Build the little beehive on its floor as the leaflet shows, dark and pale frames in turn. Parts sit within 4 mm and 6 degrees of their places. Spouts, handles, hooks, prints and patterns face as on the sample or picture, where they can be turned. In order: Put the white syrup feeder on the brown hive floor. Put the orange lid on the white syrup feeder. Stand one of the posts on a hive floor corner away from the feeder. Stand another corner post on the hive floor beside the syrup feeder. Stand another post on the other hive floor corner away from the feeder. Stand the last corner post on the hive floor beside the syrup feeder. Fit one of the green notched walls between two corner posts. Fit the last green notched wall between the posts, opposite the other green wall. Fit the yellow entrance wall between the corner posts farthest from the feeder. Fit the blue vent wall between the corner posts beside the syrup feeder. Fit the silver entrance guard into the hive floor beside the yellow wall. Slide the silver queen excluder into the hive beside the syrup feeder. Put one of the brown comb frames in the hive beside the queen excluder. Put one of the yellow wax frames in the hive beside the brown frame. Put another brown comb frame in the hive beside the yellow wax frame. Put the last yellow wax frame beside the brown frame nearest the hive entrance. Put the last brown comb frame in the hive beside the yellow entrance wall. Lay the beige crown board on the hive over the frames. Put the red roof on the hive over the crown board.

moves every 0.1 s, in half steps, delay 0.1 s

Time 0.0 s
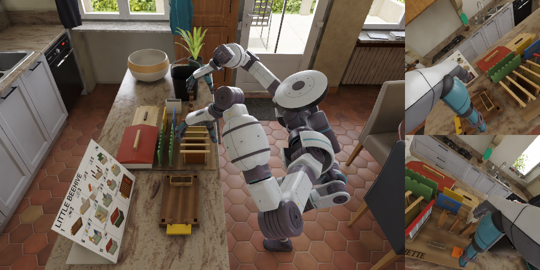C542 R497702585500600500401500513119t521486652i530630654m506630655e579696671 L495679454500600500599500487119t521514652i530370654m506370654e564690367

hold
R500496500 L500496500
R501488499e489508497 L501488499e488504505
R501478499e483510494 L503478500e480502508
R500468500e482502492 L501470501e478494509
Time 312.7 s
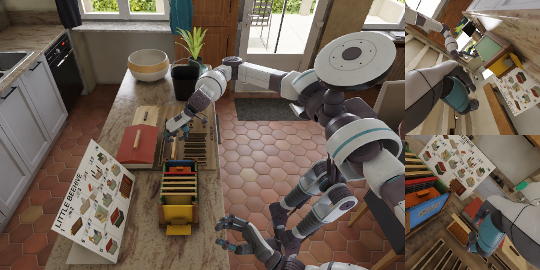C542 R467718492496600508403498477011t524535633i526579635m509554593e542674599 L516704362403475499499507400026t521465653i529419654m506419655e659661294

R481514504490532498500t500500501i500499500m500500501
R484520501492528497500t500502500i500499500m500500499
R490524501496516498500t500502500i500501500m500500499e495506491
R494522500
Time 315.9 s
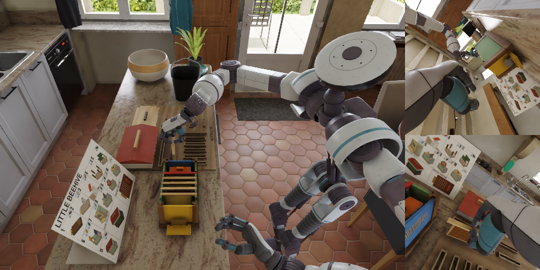C542 R463720492500600499400500503000t524543634i528569636m509554580e540677596 L516704362403475499499507400026t521465653i529419654m506419655e659661294

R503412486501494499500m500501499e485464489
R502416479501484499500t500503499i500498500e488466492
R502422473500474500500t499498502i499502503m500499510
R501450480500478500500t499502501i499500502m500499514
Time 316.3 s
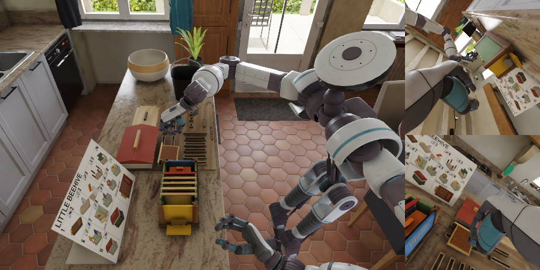C542 R463701489500600500400500495000t525548632i528565634m509556579e537668594 L516704362403475499499507400026t521465653i529419654m506419655e659661294

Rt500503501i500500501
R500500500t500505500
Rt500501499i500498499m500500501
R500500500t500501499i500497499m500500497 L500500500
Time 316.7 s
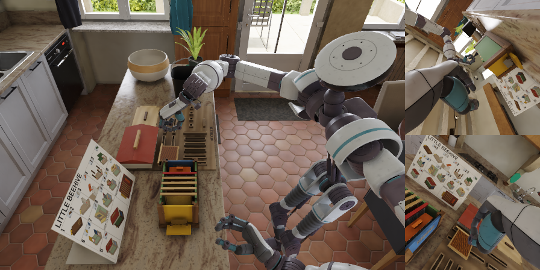C542 R463697487500600500401500488000t524549633i528566636m509554593e536667594 L516704362403475499499507400026t521465653i529419654m506419655e659661294

Rt500499501i500500502
Rt501493508i497515514m500500499
Rt493467520i494540520m500500501
Rt496450518i495550514m500500502
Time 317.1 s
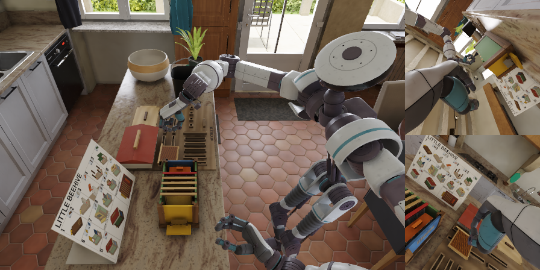C542 R463697487500600500401500488000t524546636i527569641m509554590e536667594 L516704362403475499499507400026t521465653i529419654m506419655e659661294

Rt498451508i497543502m500500502
Rt502472500i500523498
Rt501487498
Rt500494499i500505499
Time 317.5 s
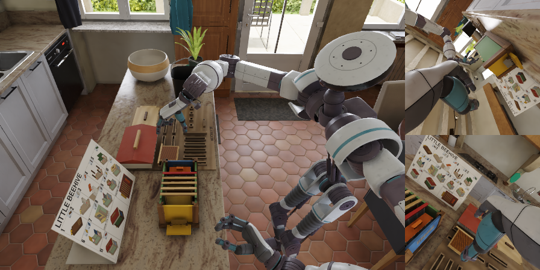C542 R463697487500600500401500488077t521492653i521625654m509554592e536667594 L516704362403475499499507400026t521465653i529419654m506419655e659661294

hold
R501502501500498500500t500505501i499493501
R504508507500496500500t501510501i500489501
R508514512501490501500t500513501i500489501
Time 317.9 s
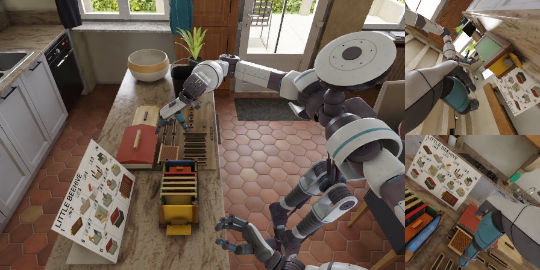C542 R464697487500600500401500487078t521489653i521622655m509554593e537668594 L516704362403475499499507400026t521465653i529419654m506419655e659661294

R509518516501478501500t500510500i500492499
R511522517503466503500i500492499
R511524517503462503500i500491499
R509524513503460503500t500501498i500490500
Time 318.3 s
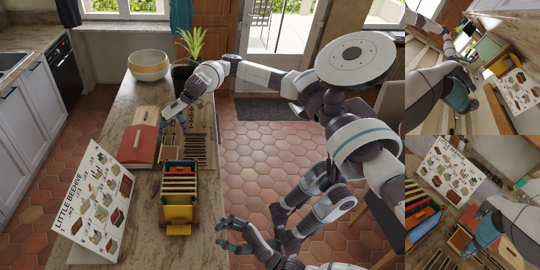C542 R465700490499600501403499474060t521503655i521611655m509554593e541669599 L516704362403475499499507400026t521465653i529419654m506419655e659661294

R508524512501460501500t500505500i500490501
R507526510501460501500t500508500i500489500
R507526510500462503500t500510500i500489500e526504525
R507526507500462503500t500511500i501489500
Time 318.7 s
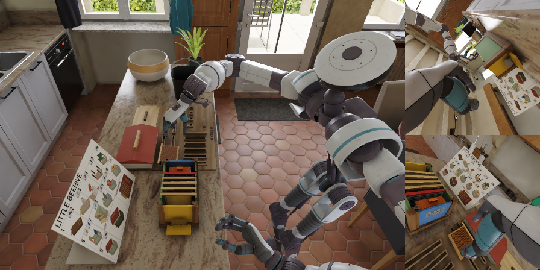C542 R467705493496600503415498448049t521507653i521598655m509554593e546671604 L516704362403475499499507400026t521465653i529419654m506419655e659661294

R507528510500462503500t500511500i501489500
R505528509501460504500t500511500i501489500
R505530509501462504500t500511500i501490500
R504528507500462503500t500510500i501495500
